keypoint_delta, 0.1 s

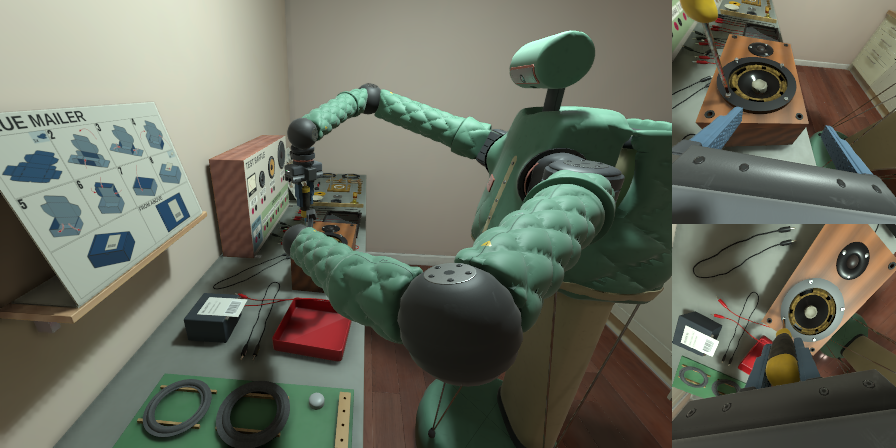R -96 335 952, 0 100 0, 76 0 65, 29. L -22 460 861, 29 53 80, 94 0 -35, 110. Base. Camera 1443, 0 40 92, 100 -1 0

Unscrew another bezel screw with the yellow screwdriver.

R501499501497500522499501477 L500500500 B500500500
